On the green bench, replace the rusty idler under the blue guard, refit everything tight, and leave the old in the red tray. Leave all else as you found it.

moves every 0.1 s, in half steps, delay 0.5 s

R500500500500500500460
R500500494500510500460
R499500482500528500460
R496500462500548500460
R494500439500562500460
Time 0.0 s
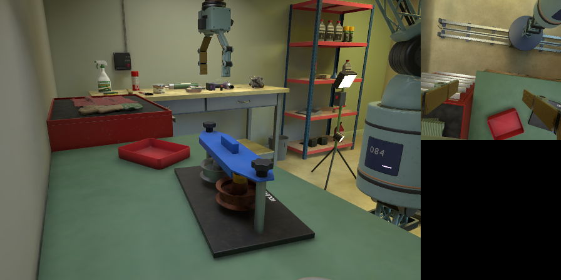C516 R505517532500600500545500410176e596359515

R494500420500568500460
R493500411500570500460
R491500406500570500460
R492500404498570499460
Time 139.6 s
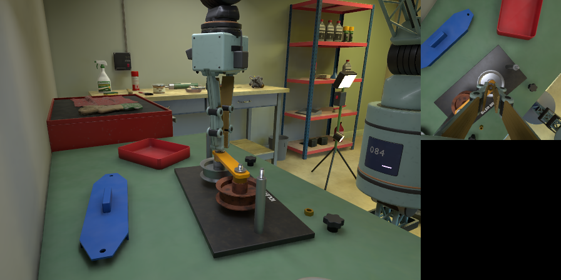C516 R507548415500600500555500584015e580379451

hold
hold
R498500499500502500511
hold
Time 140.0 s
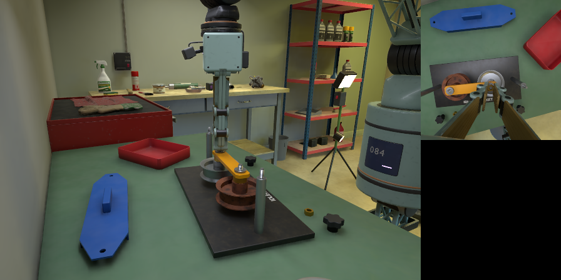C516 R507548415500600500488500599015e580379451

R500500500
hold
R500500500500504500500
R500500500500534500500
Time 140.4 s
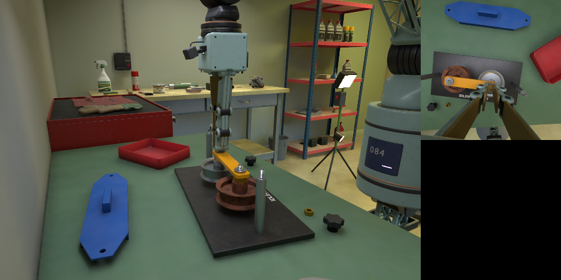C516 R507548415500600500473500596015e580379451

R500500500500566500500
R500500500500584500500
R500500500500584500500
R500500500500584500500
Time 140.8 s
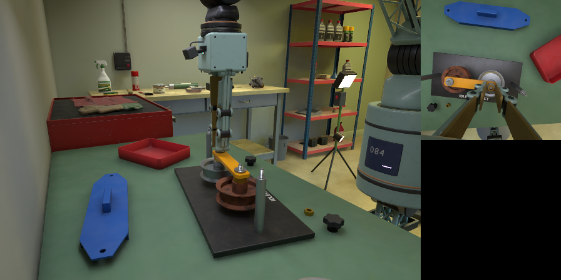C516 R507548415500600500474500597026e580379451

R500500500500586500500
R500500500500586500500
R500500500500584500500
R500500500500584500500
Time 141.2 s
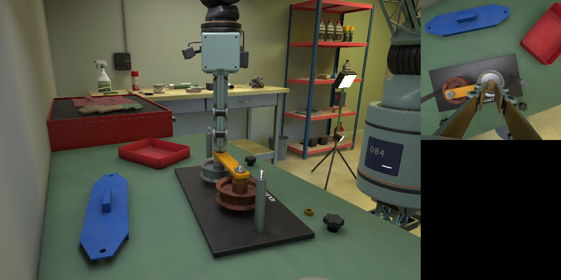C516 R507548415500600500505500600026e580379451

R500500500500584500500
R500500500500586500500
R500500500500586500500
R500500500500584500500
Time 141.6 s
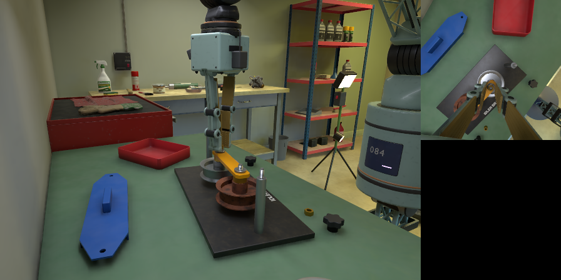C516 R506548415500600500562500578026e580379451

R500500500500584500500
R500500500500584500500
R500500500500584500500
R500500500500584500500
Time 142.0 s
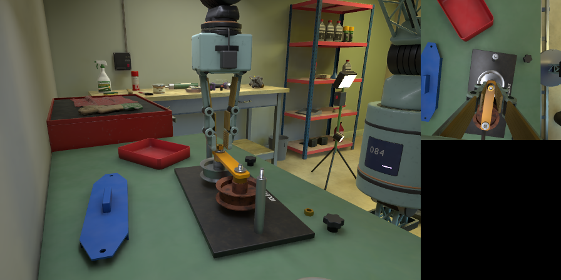C516 R506548415500600500598500520026e580379451

R500500500500584500500
R500500500500584500500
R500500500500586500500
R500500500500584500500
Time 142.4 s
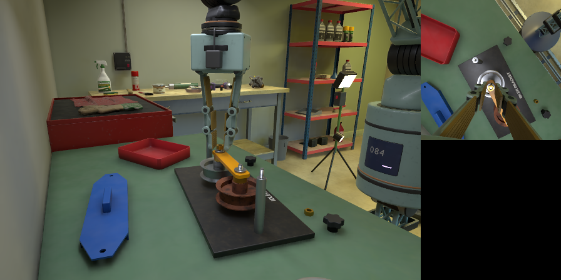C516 R506548415500600500594500467026e580379451

R500502500500584500500
R500502500500584500500
R500498500498584499500
R500498500498584499500
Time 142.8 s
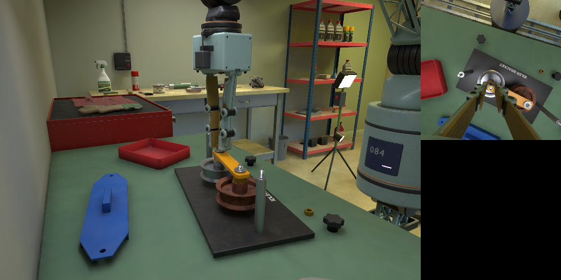C516 R506548415500600500551500414026e580379451

R500500500500586500500
R500500500500586500500
R500500500500584500500
R500500500500584500500
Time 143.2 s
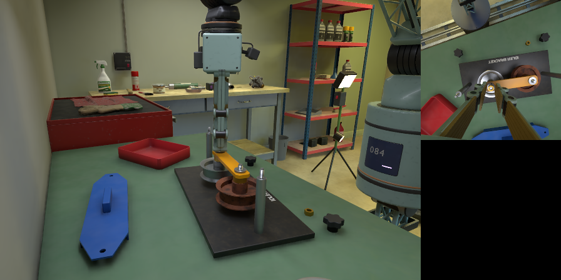C516 R506548415500600500499500400026e580379451

R501500498500584500500
R500500500500584500500
R499500502500584500500
R500500500500586500500
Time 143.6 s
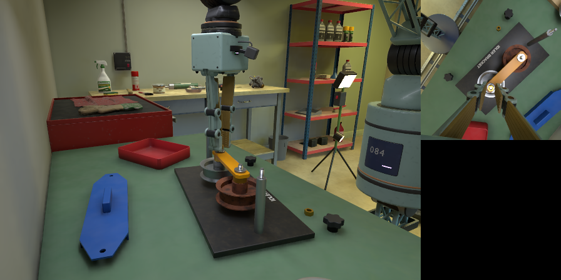C516 R506548415500600500435500424026e580379451

R500500500500574500474
R500500500500544500500
hold
hold
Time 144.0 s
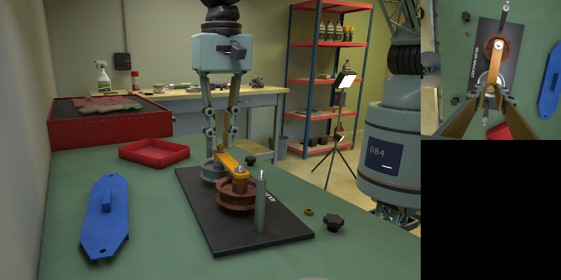C516 R507548415500600500403500475026e580379451

hold
hold
hold
hold
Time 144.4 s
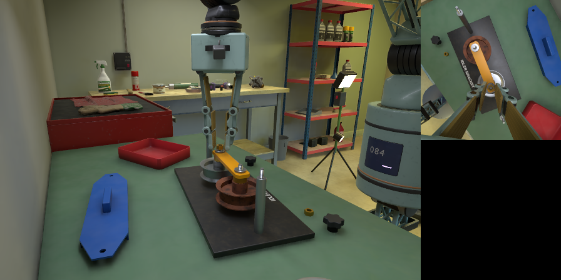C516 R506548415500600500403500525023e580379451

R500500500500490500500
R500500500500460500500
R500500500500430500500
R500500500500416500500
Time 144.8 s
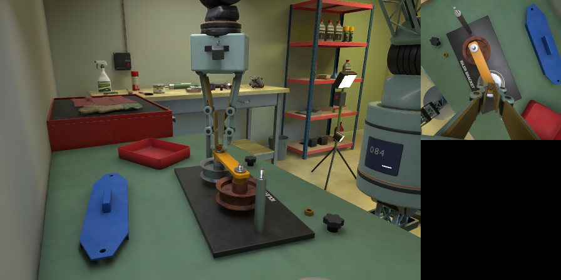C516 R506548415500600500403500525015e580379451

R500500500500416500500
R500500500500416500500
R500500500500416500500
R500500500500414500500
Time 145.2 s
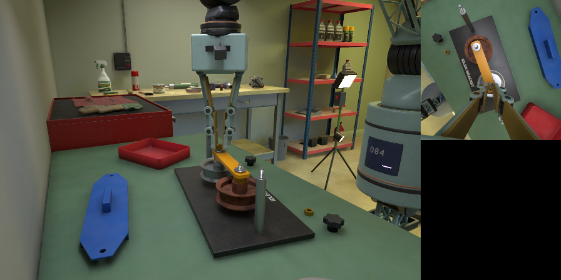C516 R506548415500600500401500514015e580379451

R500500500500414500500
R500500500500416500500
R500500500500416500500
R500500500500416500500
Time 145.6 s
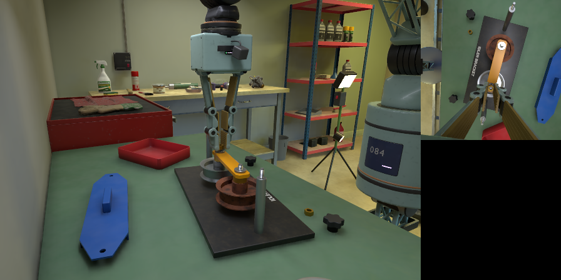C516 R506548415500600500411500454015e580379451

R500500500500416500500
R502500501500416500500
R502500501500414500500
R502500501500414500500
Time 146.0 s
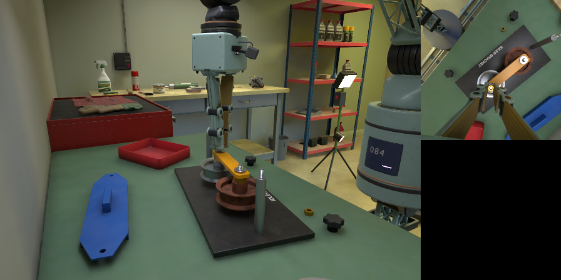C516 R506548415500600500454500411015e580379451

R502500501500416500500
R502500501500416500500
R502500501500416500500
R500500500500416500500
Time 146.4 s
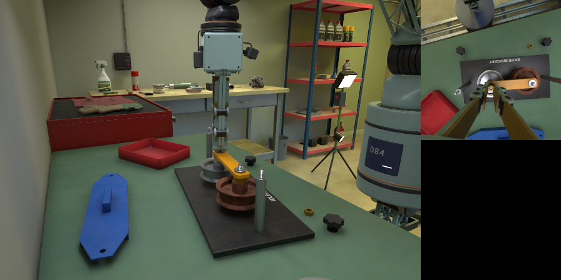C516 R506548415500600500514500401015e580379451

R500500500500416500500
R500500500500416500500
R499500502500414500500
R499500502500416500500
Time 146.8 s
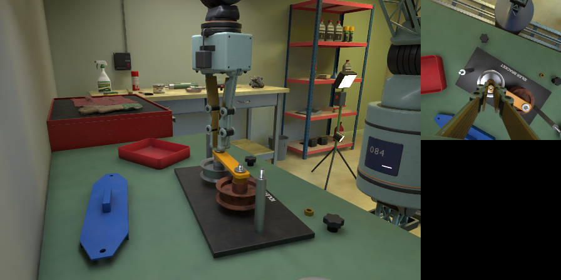C516 R506548415500600500564500423015e580379451

R500500500500416500500
R500500500502414501500
R500500500502414501500
R500500500500416500500
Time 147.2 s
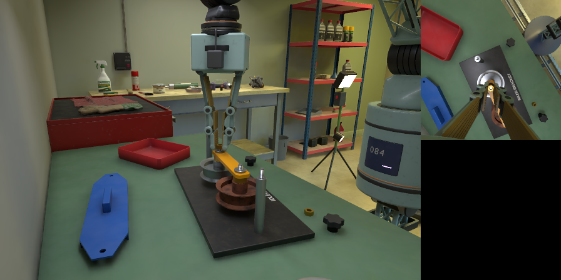C516 R506548415500600500598500481015e580379451

R500500500500416500500
R500498500500416500500
R500498500500414500500
R500498500500416500500
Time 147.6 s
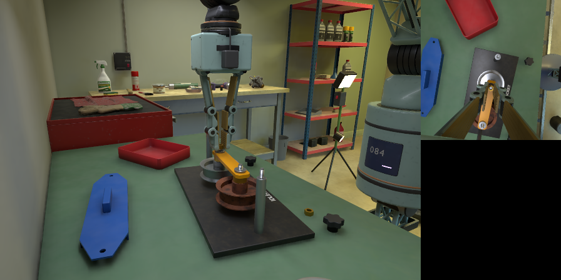C516 R506548415500600500591500542015e580379451

R500498500500416500500
R500496500500416500500
R500496500500430500500
R500500500500462500500
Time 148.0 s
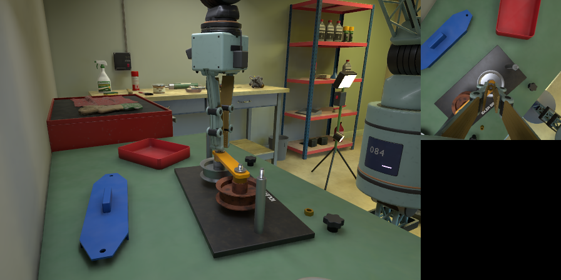C516 R506548415500600500550500587015e580379451

hold
hold
hold
R500494500
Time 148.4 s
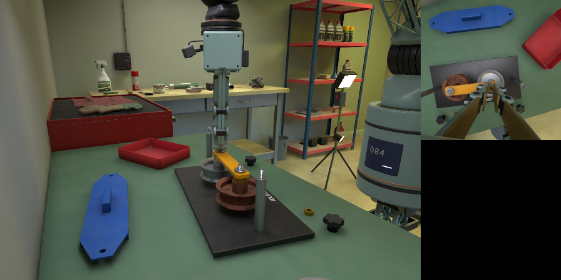C516 R506547415500600500490500599015e580378451

R501486503500502500500
R510470508500516500500
R523460518500532500500
R548466535500548500500
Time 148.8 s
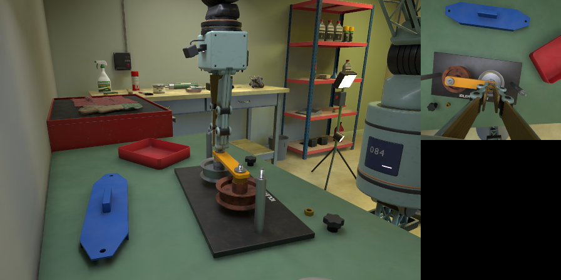C516 R507547415500600500473500596015e580378451

R569488552501560498500
R581512561501568498500
R582530564502570496500
R575552559502570496500
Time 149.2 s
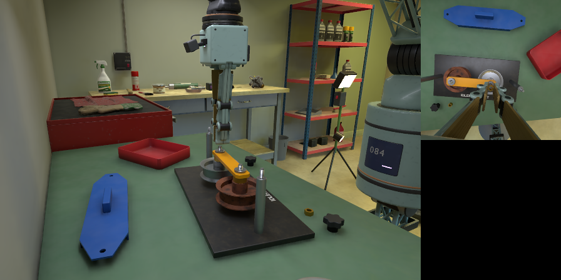C516 R507545415500600500478500597015e582376452

R564572550502568496500
R548588537502568496500
R531596524501566498500
R518592514501554498500
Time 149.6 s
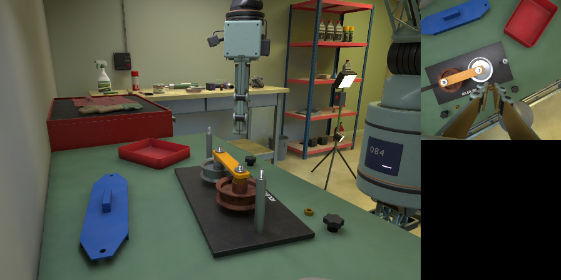C516 R522542426498600499525501597015e591368458

R509576506503538499500
R503550503502520501500
R500532500
R500518500
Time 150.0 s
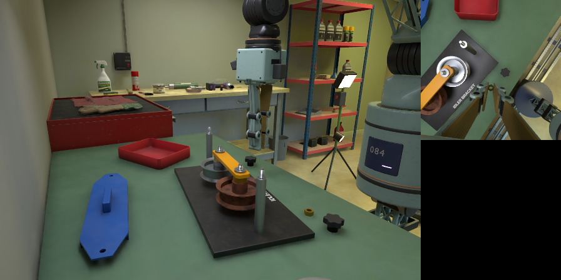C516 R534558436500600499569501573015e589369460

R500510500
R500504500
hold
hold
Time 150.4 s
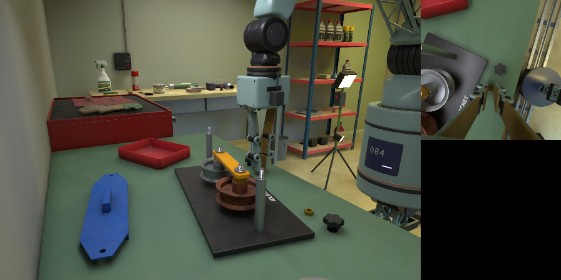C516 R536572437500600501584499554015e578378456

R500502500500500500510
hold
hold
hold
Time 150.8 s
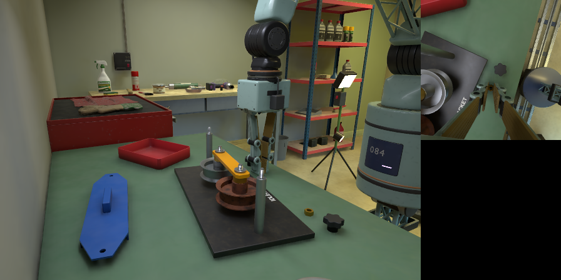C516 R536574437500600500584500554015e577380455

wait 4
R498494499
R498484499
R498462499500508500512
R497440497500522500500
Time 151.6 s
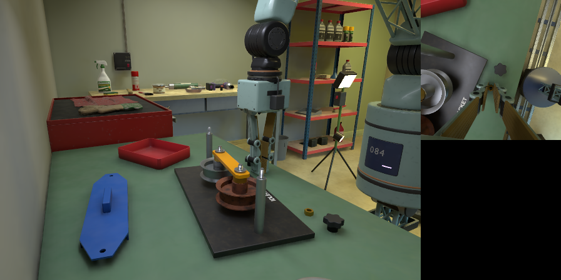C516 R536574437500600500584500554021e577380455

R490420492500540500500
R480406485500556500500
R465406475501566498500
R449416462499570497500
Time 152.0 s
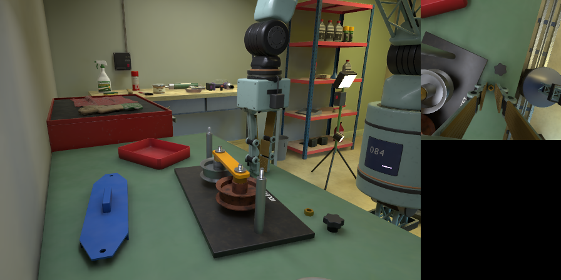C516 R536573437500600500584500554025e578379455

R433436447501570498500
R423456440500570500500
R419476434500570500500
R419496439499568502500
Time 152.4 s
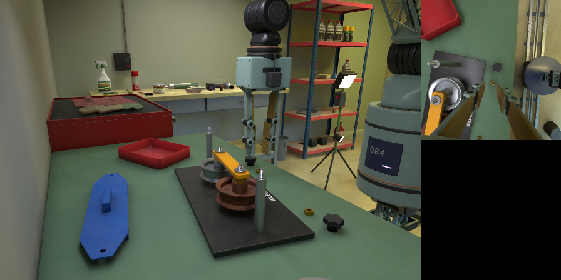C516 R534557436499600500595501531037e588370459

R432516449499562502500
R456534465499548502500
R475542481497528503500
R492538493497512503500
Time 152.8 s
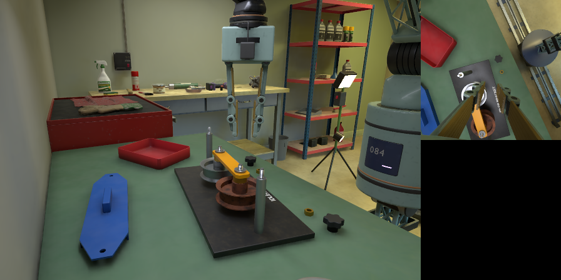C516 R521542426500600500598500480037e590368458

R500526500
R501516498
R500508500499500502463
hold
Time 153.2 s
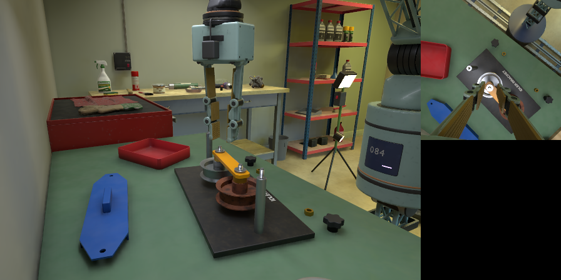C516 R508543416501600501582500443037e582377452

R500502500
hold
hold
hold
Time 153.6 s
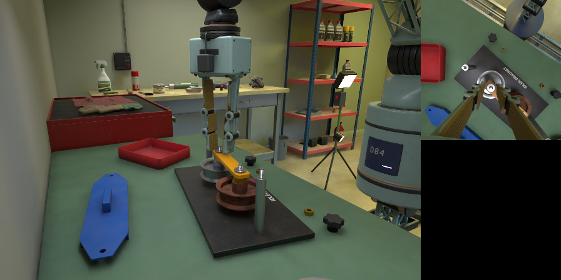C516 R506550415501600500577500436037e579380450

hold
hold
hold
hold
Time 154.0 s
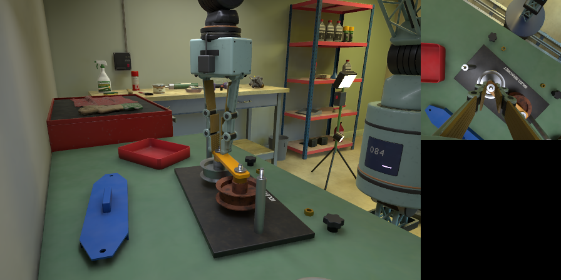C516 R506550415500600500577500436024e579380450

R500496500
R500490500
R500480500
R502470501
R512460503
R527456507
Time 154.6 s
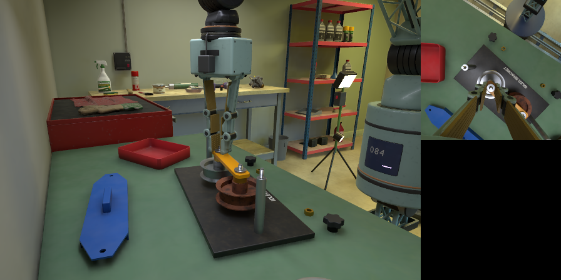C516 R506550415500600500577500436023e579380450

R555468514
R580488520
R597512522
R599530523
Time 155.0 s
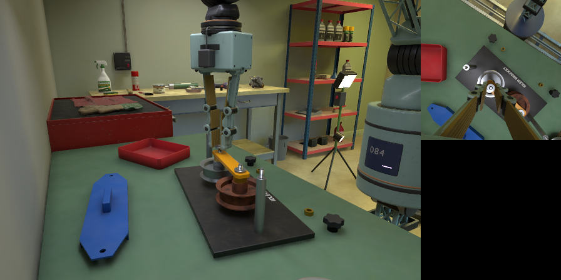C516 R507547415500600500577500436023e581378451

R588554523
R574572519
R555588514
R537598509
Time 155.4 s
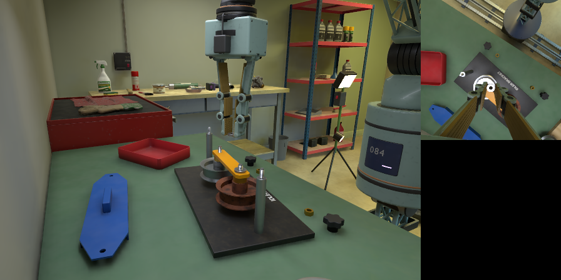C516 R517541417499600500577501436023e590370454

R519590506
R509574504
R504550502
R502534501
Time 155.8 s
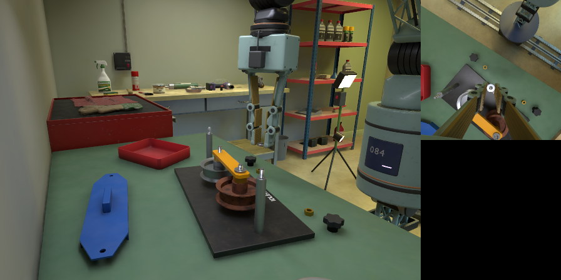C516 R536550422499600500577501436023e594368453

R502518501
R500510500
hold
hold
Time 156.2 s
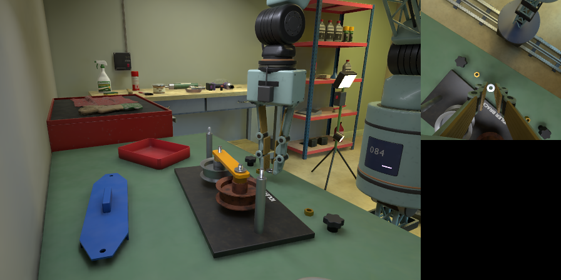C516 R541569423501600500577500436023e584377447

R500502500500498500511
hold
R500502500500500500500
hold
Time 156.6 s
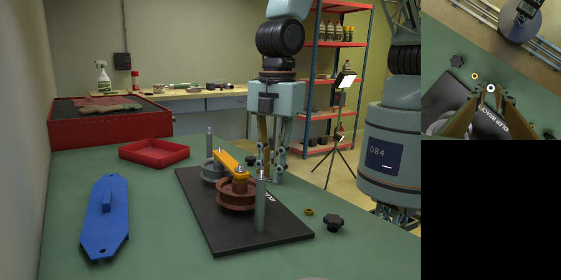C516 R541574423500600500577500436023e581381445

R500502500
hold
R500498500
R500488500
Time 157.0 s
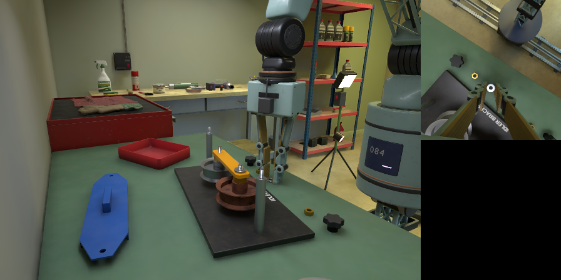C516 R541574423500600500578500437025e581381445

R499466497500500500503
R497438497
R492416488
R483402474
R471408454
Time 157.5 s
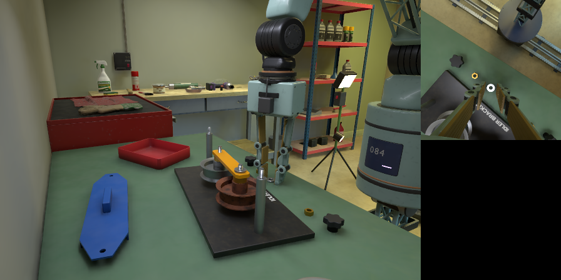C516 R541574423500600500577500437034e581380445

R458424433
R446452415
R440476404
R437494401
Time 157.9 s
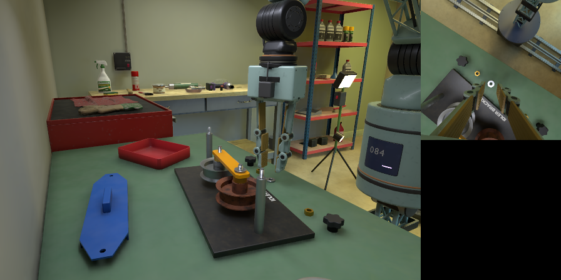C516 R540562422500600500577500437037e588373449

R435502400
R442508409
R452514422
R467520448
